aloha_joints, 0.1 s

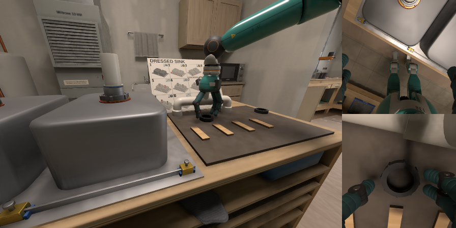R joints 62 103 -67 105 -80 68 -53, 380 -489 40, 0 1 -100, -33 -94 -1, 64, tips 0 -41 146, 12 40 147, -12 40 147. L joints 122 46 -66 77 -69 110 -26, 468 71 349, 0 0 -100, 0 -100 0, 126, tips 0 75 145, 12 -74 147, -12 -74 147. Torso joints 467. Base. Head -46 20. Camera 172 -67 197, 65 -67 -34, -72 -70 0
[2.126, 0.795, -1.158, 1.345, -1.196, 1.926, -0.446, 1.00, 0.000, 0.075, 0.145, 0.012, -0.074, 0.147, -0.012, -0.074, 0.147, 1.080, 1.799, -1.170, 1.833, -1.395, 1.189, -0.929, 0.51, 0.000, -0.041, 0.146, 0.012, 0.040, 0.147, -0.012, 0.040, 0.147, 0.467, 0.000, 0.000, 0.000, -0.800, 0.349]

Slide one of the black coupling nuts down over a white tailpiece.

[2.129, 0.796, -1.157, 1.346, -1.195, 1.928, -0.445, 1.00, 0.000, 0.075, 0.145, 0.012, -0.074, 0.147, -0.012, -0.074, 0.147, 1.096, 1.789, -1.211, 1.831, -1.408, 1.162, -0.925, 0.51, 0.000, -0.042, 0.146, 0.012, 0.041, 0.147, -0.012, 0.040, 0.147, 0.466, 0.000, 0.000, 0.000, -0.800, 0.348]
